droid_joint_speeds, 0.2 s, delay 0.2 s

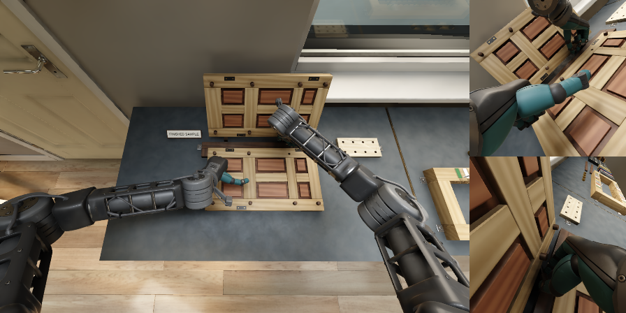R joints 44 24 -61 73 29 -95 137, 580 -201 40, 14 25 -96, -5 -96 -26, 5, tips 16 32 125, 16 60 126, 6 44 68, -10 41 61. L joints 48 40 -88 118 14 -69 72, 416 49 86, 0 0 -100, -96 29 0, 0, tips 109 -41 66, 20 -42 64, 5 -40 64, -10 -38 58. Torso joints 427. Base. Head 0 69. Camera 216 0 785, 36 0 -93, 0 -100 0

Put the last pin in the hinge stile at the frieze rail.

[-0.04, 0.06, 0.01, 0.14, 0.00, -0.06, 0.04, 1.00, 0.000, 0.000, 0.000, 0.000, 0.000, 0.000, 0.000, 0.000, 0.000, 0.000, 0.000, 0.000, 0.00, 0.00, 0.00, 0.00, 0.00, 0.00, 0.00, 1.00, 0.000, 0.000, 0.000, 0.000, 0.000, 0.000, 0.000, 0.000, 0.000, 0.000, 0.000, 0.000, 0.000, 0.000, 0.000, 0.00, 0.00, 0.00]
